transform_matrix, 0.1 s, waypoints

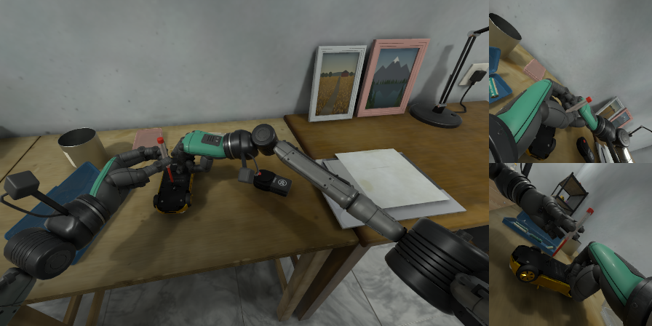R 615 98 51, 13 56 -82, 17 80 58, 0, tips 21 44 80, 17 47 124, 6 43 75, -10 40 66, -22 39 60. L 563 113 130, 42 -91 -1, -91 -42 4, 7, tips 16 -36 124, 25 -58 125, 6 -58 126, -10 -43 56, -22 -42 51. Base. Head -6 25. Camera 222 -9 417, 74 -9 -67, -10 -99 3
right matrix: -0.977 0.173 0.125 0.615 0.214 0.798 0.564 0.098 -0.002 0.578 -0.816 0.051; gripper: 0.000; thumb: 0.021 0.044 0.080; index: 0.017 0.047 0.124; middle: 0.006 0.043 0.075; ring: -0.010 0.040 0.066; little: -0.022 0.039 0.060
left matrix: 0.043 -0.907 0.420 0.563 0.007 -0.420 -0.908 0.113 0.999 0.042 -0.012 0.130; gripper: 0.007; thumb: 0.016 -0.036 0.124; index: 0.025 -0.058 0.125; middle: 0.006 -0.058 0.126; ring: -0.010 -0.043 0.056; little: -0.022 -0.042 0.051
base: 0.000 0.000 0.000
head: -0.100 0.429

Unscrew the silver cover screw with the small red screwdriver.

right matrix: -0.977 0.170 0.126 0.615 0.212 0.799 0.563 0.098 -0.004 0.577 -0.817 0.046; thumb: 0.021 0.044 0.081; index: 0.018 0.045 0.123; little: -0.022 0.038 0.060
left matrix: -0.048 -0.928 0.370 0.557 0.001 -0.370 -0.929 0.113 0.999 -0.044 0.019 0.127; gripper: 0.000; thumb: 0.017 -0.051 0.119; index: 0.023 -0.050 0.123; middle: 0.006 -0.053 0.123; little: -0.021 -0.042 0.051
head: -0.095 0.446
